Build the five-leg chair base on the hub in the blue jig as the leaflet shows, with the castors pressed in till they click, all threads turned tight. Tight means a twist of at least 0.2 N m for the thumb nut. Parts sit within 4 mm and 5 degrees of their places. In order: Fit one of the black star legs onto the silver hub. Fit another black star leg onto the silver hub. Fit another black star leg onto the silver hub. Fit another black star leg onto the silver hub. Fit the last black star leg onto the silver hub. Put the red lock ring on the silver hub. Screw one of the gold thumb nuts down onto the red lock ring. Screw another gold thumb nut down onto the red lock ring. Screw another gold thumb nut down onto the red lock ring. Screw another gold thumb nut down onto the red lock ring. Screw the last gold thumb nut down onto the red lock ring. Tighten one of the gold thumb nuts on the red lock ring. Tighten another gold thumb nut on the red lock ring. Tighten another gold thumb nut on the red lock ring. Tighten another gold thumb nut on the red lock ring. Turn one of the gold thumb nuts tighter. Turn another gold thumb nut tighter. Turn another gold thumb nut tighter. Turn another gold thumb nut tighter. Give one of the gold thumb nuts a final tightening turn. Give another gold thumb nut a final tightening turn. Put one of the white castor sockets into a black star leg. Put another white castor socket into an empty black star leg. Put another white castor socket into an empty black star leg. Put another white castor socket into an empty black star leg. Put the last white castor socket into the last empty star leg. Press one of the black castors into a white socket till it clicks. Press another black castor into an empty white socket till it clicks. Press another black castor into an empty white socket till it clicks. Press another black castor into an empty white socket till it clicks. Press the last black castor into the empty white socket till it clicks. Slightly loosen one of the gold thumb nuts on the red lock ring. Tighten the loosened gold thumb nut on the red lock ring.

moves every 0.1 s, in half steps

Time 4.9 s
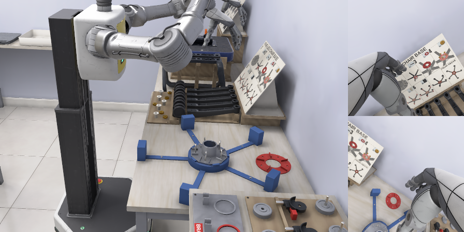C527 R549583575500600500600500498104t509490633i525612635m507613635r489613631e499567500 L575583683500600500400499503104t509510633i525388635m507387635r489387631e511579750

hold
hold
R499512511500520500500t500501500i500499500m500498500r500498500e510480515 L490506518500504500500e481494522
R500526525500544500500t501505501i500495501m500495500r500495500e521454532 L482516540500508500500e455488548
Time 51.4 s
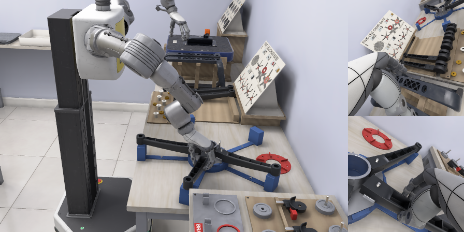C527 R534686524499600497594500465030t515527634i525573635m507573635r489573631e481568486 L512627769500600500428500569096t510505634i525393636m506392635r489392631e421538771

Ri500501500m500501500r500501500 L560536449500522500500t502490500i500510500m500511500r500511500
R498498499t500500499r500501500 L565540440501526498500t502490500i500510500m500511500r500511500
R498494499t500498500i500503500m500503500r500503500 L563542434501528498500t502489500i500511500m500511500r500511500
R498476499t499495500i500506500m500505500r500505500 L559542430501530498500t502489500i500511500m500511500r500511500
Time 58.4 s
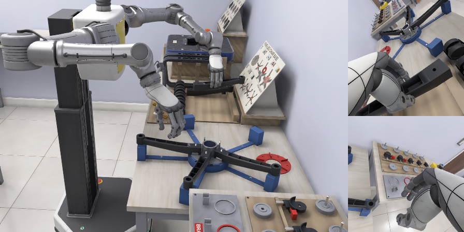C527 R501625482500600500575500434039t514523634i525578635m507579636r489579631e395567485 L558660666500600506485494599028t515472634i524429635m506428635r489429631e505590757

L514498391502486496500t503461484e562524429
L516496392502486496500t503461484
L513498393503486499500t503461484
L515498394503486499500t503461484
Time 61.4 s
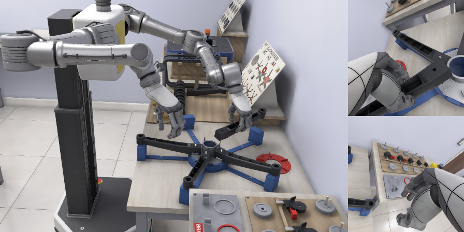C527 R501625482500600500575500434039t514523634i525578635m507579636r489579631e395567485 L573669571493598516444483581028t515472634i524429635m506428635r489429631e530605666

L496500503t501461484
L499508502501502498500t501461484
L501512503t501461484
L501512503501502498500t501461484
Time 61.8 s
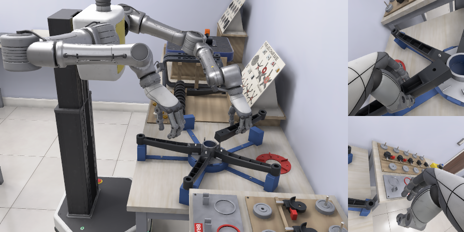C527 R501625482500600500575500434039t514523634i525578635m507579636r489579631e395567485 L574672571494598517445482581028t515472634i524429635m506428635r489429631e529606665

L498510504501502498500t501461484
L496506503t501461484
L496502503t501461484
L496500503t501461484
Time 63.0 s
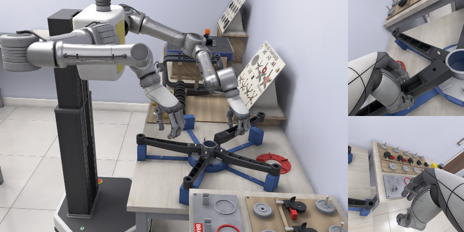C527 R501625482500600500575500434039t514523634i525578635m507579636r489579631e395567485 L573675572499599511445490583028t515472634i524429635m506428635r489429631e530610671

L491500511482500490500t500461484
Lt500461484
L497498501496502498500t500461484r500505499
Lt500461484
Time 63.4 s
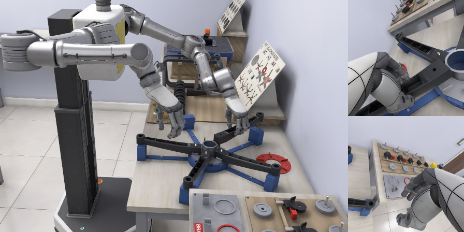C527 R501625482501600500575500434039t514523634i525578635m507579636r489579631e395567485 L573675573503600502445500584028t515472634i524429635m506428635r489429631e529614677

L498498504500500500500t500461484
L498498504t500461484r500506498
L498504504t500461484
L496508503t500461484
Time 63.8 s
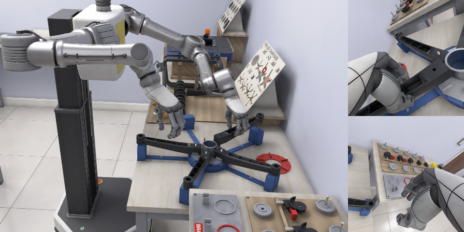C527 R501625482501600500575500434039t514523634i525578635m507579636r489579631e395567485 L573677573503600502445500584028t515472634i524429635m506429635r489429631e529614677

L496510503t500461484
L497506501t499461484
Lt499461484
L497498501t499461484
Lt499461484
Lt499461484
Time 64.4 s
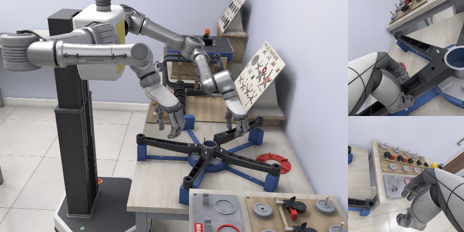C527 R501625482500600500575500434039t514523634i525578635m507579636r489579631e395567485 L573678573503600502445500584028t515473634i524429635m506429635r488429631e528615676

L496494500503500495500t499461484
L494486499509500487500t499461484
L494488499509500487500t499461484
L497502501t499461484
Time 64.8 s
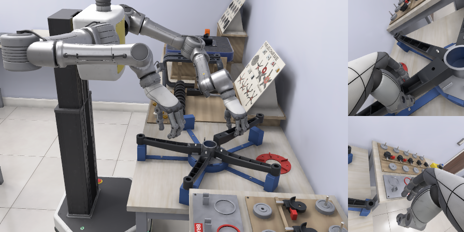C527 R501625482501600500575500434039t514523634i525578635m507579636r489579631e395567485 L572677573509599507445499584028t515473634i524429635m506429635r489429631e529614675

L499510502t499461484
L500504504501500498500t499461484
L498498504t499461484
Lt499461485
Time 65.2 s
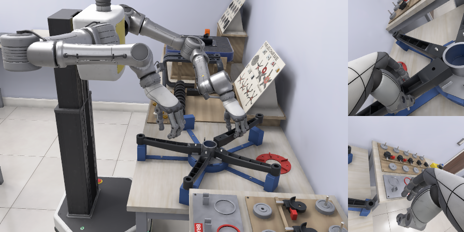C527 R501625482500600500575500434039t514523634i525578635m507579636r489579631e395567485 L572678573509599507445499584028t515473634i524429635m506429635r489429631e528615675

Lt498461485
L500502504499500502500t498461484
L500510504495502504500t498461484
L501516503495502504500t498461484e498502499
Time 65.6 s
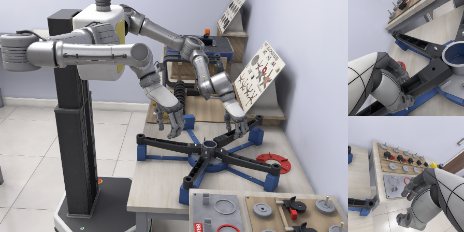C527 R501625482501600500575500434039t514523634i525578635m507579636r489579631e395567485 L573680573507600505446499584028t515473634i524429635m506429635r489429631e528616675

L501514503t498461484e498502495
L499512502499500502500t498461484
L498512504t498461484
L498512504t498461484
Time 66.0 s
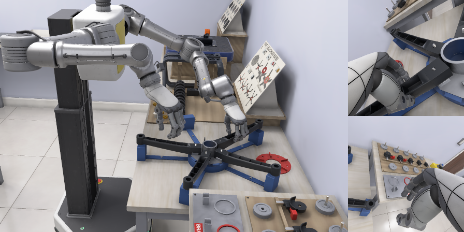C527 R501625482501600500575500434039t514523634i525578635m507579636r489579631e395567485 L573684573506600505446499584028t515473634i524429635m506429635r489429631e527617675

L498512504t498461484
L499510502t498461484
Lt498461484
Lt498461484
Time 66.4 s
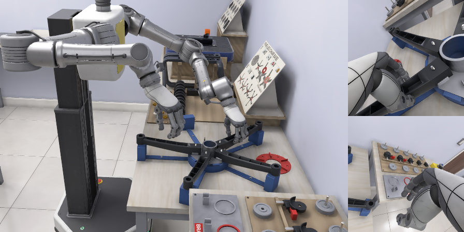C527 R501625482501600500575500434039t514523634i525578635m507579636r489579631e395567485 L573686573506600505446499584028t515473634i524429635m506429635r489429631e527619674

Lt498461484
Lt498461484
L498500504500500500500t498479494i499511497m500507498r500503499
L498498504t500499500i500501500m500501500r500501500
Lt500501500i500499500m500499500r500499500
hold
L498496504t500500499i500499500m500499500r500499500
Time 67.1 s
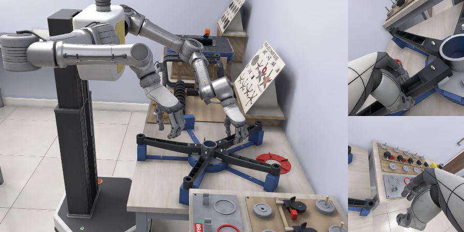C527 R501625482500600500575500434039t514523634i525578635m507579636r489579631e395567485 L573686573506600505446499584032t514475634i524427635m506427636r488428631e527619674

Lm500499500r500499500
L497484501t499504500i500496500m500495500r500495500
L497462501t499505500i500494499m500495499r500494500
L497436505t500503501i500494500
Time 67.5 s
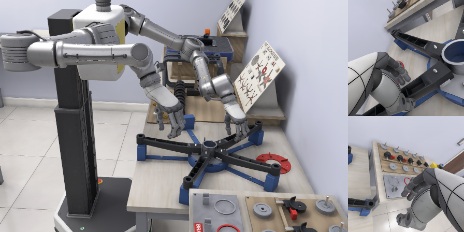C527 R501625482500600500575500434039t514523634i525578635m507579636r489579631e395567485 L573680573506600504446499584040t514479634i525422635m506422635r488422631e528617675

L496416516500502500500t500500501i500498500
L492416539499504502500t500498500e521448546
L490438572499508502500e518456576
L487464598499512502500i500501500e509472596
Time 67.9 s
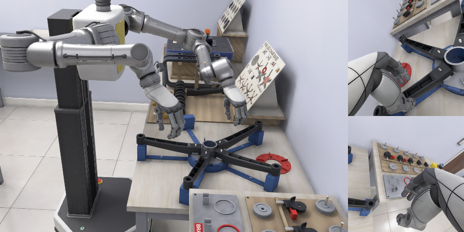C527 R501625482501600500575500434039t514523634i525578635m507579636r489579631e395567485 L571666584506600504449500586040t514477634i525421635m506421635r488421631e532608686

L485484610499512502500e498482606
L483496614501512503500
L482500616500514504500
L481500613500514504500
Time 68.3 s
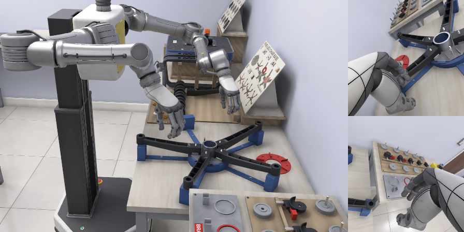C527 R501625482501600500575500434039t514523634i525578635m507579636r489579631e395567485 L568665607506600502458500591040t514477634i525422635m506421635r488421631e529605711

L483500614501514503500
L483500614501514503500
L482500616500514504500
L482500616500512504500e462458586
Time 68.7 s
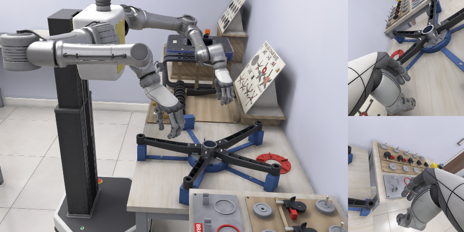C527 R501625482501600500575500434039t514523634i525578635m507579636r489579631e395567485 L564664631505600501467500594040t514477634i525422635m506421635r488421631e522600732

L484500617501512503500
L485500615501514503500
L483502614500514504500
L483500614501512503500
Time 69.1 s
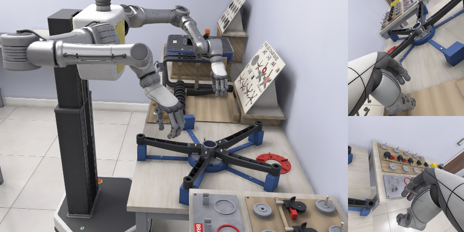C527 R501625482501600500575500434039t514523634i525578635m507579636r489579631e395567485 L561665655504600501477500597040t514477634i525422635m506421635r488421631e512591749

L482500616501512503500
L482500616501514503500
L484500617501514503500
L484500617500514504500
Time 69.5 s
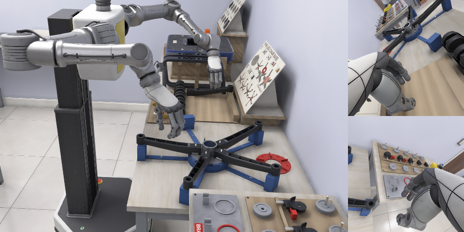C527 R501625482501600500575500434039t514523634i525578635m507579636r489579631e395567485 L558665679503600500486500599040t514477634i525422635m506421635r488421631e499585762

L483500614500512504500e450484537
L485500615501512503500e455484532
L485500615501514503500e458486527
L484506612501514503500
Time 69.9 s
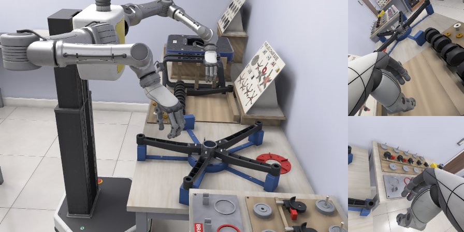C527 R501625482501600500575500434039t514523634i525578635m507579636r489579631e395567485 L555665700502600500495500600039t514477634i525422635m506421635r488421631e488581770

L485514606501512503500
L488530589501510503500
L490548563501506503500
L494554536501504503500
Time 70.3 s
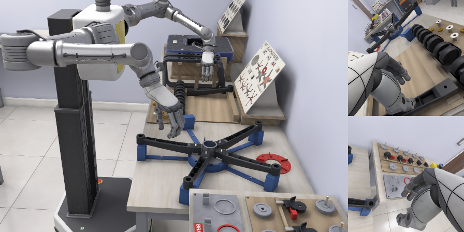C527 R501625482501600500575499434039t514523634i525578635m507579636r489579631e395568485 L552672719501600499502501600040t514477634i525422635m506421635r488421631e483584773

L496546516
L497530505
hold
hold
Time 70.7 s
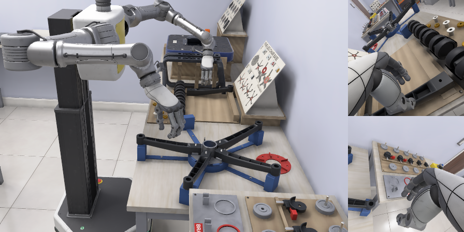C527 R501625482501600500575500434039t514523634i525578635m507579636r489579631e395568485 L552678721500600499503501600040t514477634i525422635m506421635r488421631e484588772

hold
hold
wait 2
L498500499
L499500497
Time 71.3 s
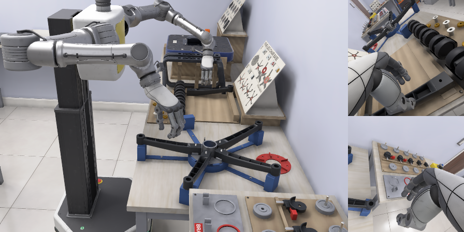C527 R501625482500600500575500434039t514523634i525578635m507579636r489579631e396568485 L552678720500600500503500600040t514477634i525422635m506421635r488421631e484588772

hold
hold
hold
L499518502
L501536503503500499500e514516492
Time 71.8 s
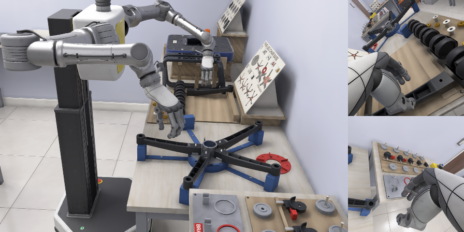C527 R501625482501600500575499434039t514523634i525578635m507579636r489579631e396567485 L552679720500600500503500600040t514477634i525422635m506421635r488421631e484589772

L499548502e515522490
L499548502e512526491
L497542501
L497530501
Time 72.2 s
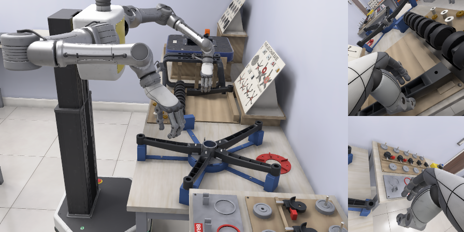C527 R501625482501600500575500434039t514523634i525578635m507579636r489579631e396567485 L552690721500600501503499600040t514477634i525422635m506421635r488421631e487594770

L497516501
hold
hold
hold
Lt500497500i500503500m500503500r500503500
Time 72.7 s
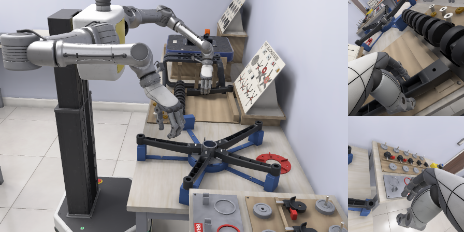C527 R501625482501600500575500434039t514523634i525578635m507579636r489579631e395567485 L552692721500600501503499600039t514477634i525422635m506421635r488421631e487595770

Lt501496500i500504500m500504500r500505500
Lt501496500i500504500m500504500r500505500
Lt501496500i500504500m500504500r500505500
Lt501496500i500504500m500504500r500505500
Lt500501500i501500500m500499500r500501500
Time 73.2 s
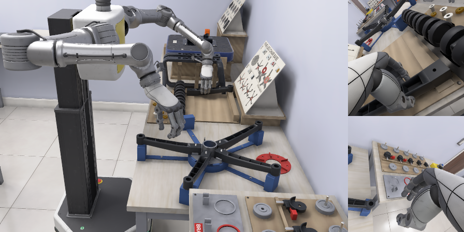C527 R501625482501600500575500434039t514523634i525578635m507579636r489579631e396567485 L552692721500600501503499600031t514474634i525427636m506427635r488427632e487595770

Lt501485496i499507498m500502499r500502499
Lt503470490i498515495m500507497r500504499
Lt505460484i498521493m500511496r500506498
Lt504462485i498521493
L497486501t504462484i498522492m499512496
L497464501t504462484
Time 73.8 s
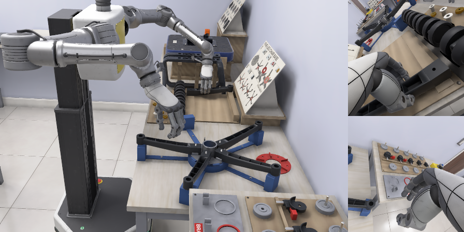C527 R501625482500600500575500434039t514523634i525578635m507579636r489579631e395567485 L552691721500600501503499600028t515471634i524427635m507427635r488427631e487595770

L500436500t504462484
L500412500t504462484
L499398497t504462484e488444509
L500394491500498500500t504462484m500511496e489444508
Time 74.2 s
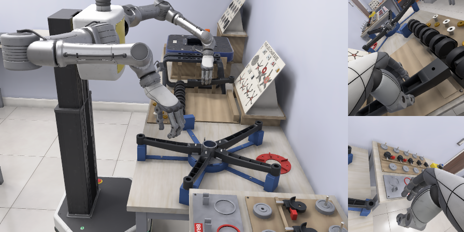C527 R501625482500600500575499434039t514523634i525578635m507579636r489579631e395567485 L552674721501600501503499600028t515471634i524427635m506427635r488427631e483585773

L506410469500488500500t504462484e494458503
L513438434502474501500t504462484e507472495
L516466408503464499500t504462484e520482488
L518486393503458499500t504462484e530490482
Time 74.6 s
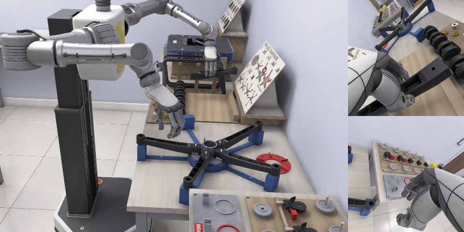C527 R501625482500600500575500434039t514523634i525578635m507579636r489579631e396567485 L555661708500600503486497599028t515471634i524427635m506427635r488427631e484578772

L515494390503456499500t503462484e540500477
L510496387503456499500t503462484e544508474
L504496388504458497500t503462485e550518468
L500498388502458496500t503462485e551540466
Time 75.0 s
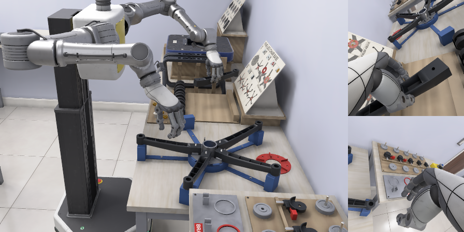C527 R501625482500600500575500434039t514523634i525578635m507579636r489579631e396567485 L558660688497600506459493591028t515471634i524427635m506427635r488427631e494579766

L496498386501456498500t503462484i498522493
L493498389501456498500t503462484
L490498390503456499500t503462484
L485498391503456499500t503462484
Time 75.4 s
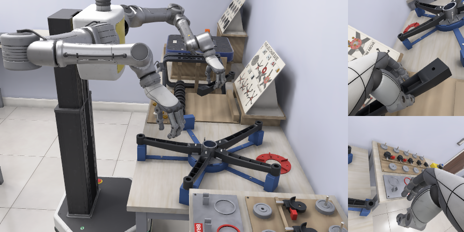C527 R501625482500600500575500434039t514523634i525578635m507579636r489579631e395567485 L557660664495600507432491573028t515471634i524427635m506427635r488427631e506592755

L479498393503456499500t503462484
L475500392502456501500t503463484e568548398
L472500393504458502500t503463484e566540384
L469498394504458502500t503463484e561536373
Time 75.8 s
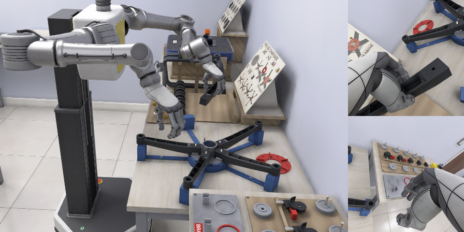C527 R501625482500600500575500434039t514523634i525578635m507579636r489579631e395567485 L553660641491599506412489547028t515471634i524427635m506427635r488427631e520602734

L471498395504456502500t503463484e552532369
L469498394504456502500t502463485e543530359
L468498396503458504500t502463485e532524358
L468498396503458504500t502463485
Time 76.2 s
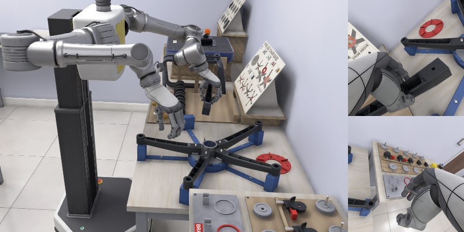C527 R501625482500600500575500434039t514523634i525578635m507579636r489579631e395567485 L546660615486599504402486512028t515471634i524427635m506427635r488427631e529608706

L468498396503456504500t502463484e514504355
L468500396501456503500t502463484e512468358
L471510407502462501500t502463485e508446374
L477526430502472501500t502463485e500452400
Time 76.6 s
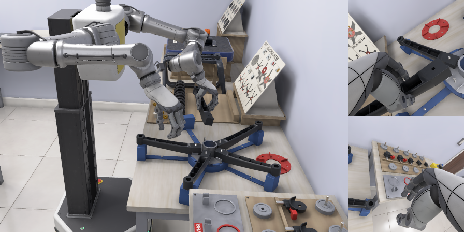C527 R501625482500600500575500434039t514523634i525578635m507579636r489579631e395567485 L540662593483598501403483481028t515471634i524427635m506427635r488427631e532604677

L483536456499482502500t502463485e496466432
L492534482497490501500t502463485e496484461
L499524497t502463485e497498485
Lt502463485
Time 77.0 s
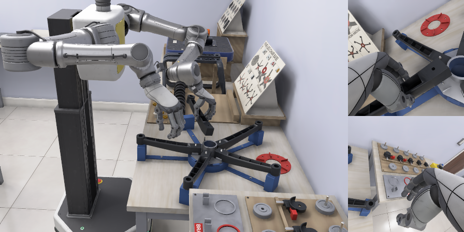C527 R501625482500600500575500434039t514523634i525578635m507579636r489579631e396567485 L539669586482598499406482472028t515471634i524427635m506427635r488427631e531600668

Lt502463485
Lt502463485
Lt502463485
Lt501463485
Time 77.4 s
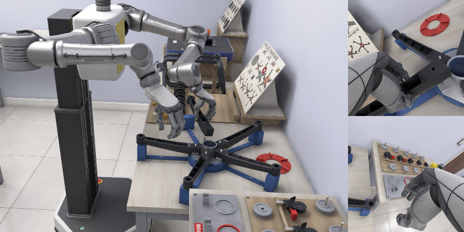C527 R501625482501600500575500434039t514523634i525578635m507579636r489579631e395567485 L539669586482598498406482472028t515471634i524427635m506427635r488427631e531600668

Lt501463485
L497496505t501463485
Lt501463485
Lt501463485m500512496
Lt501463485
Lt501463485
L497498501t501463484
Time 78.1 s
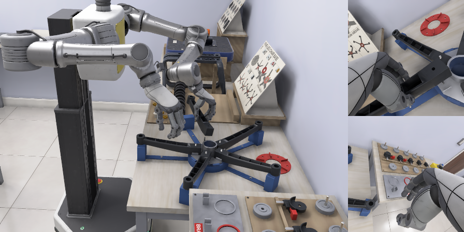C527 R501625482500600500575500434039t514523634i525578635m507579636r489579631e395567485 L539669587482598498406482472028t515471634i524427635m506427635r488427631e531600669

L496506503t501463484
L496514503501502498500t501463484
L496516503t501463484
L496516503500502500500t501463484
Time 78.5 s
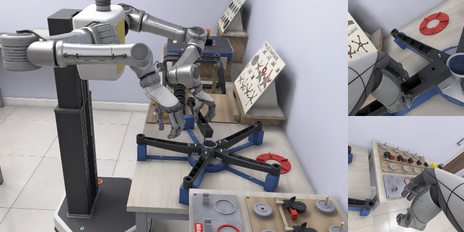C527 R501625482500600500575500434039t514523634i525578635m507579636r489579631e395567485 L538672587483598499405483473028t515471634i524427635m506427635r488427631e531601668

L496512503t501463485
L496506503500502500500t501463485
Lt501463485
L496500503t500463485
